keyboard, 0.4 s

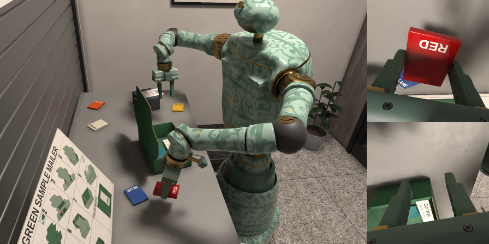R -50 629 1223, 8 99 -15, 92 -1 40, 45. L -22 706 707, -21 98 3, -17 0 -98, 57. Base. Camera 790, 2 53 85, 100 -5 0

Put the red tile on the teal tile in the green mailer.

L> d27 r24 w90 q11 x10
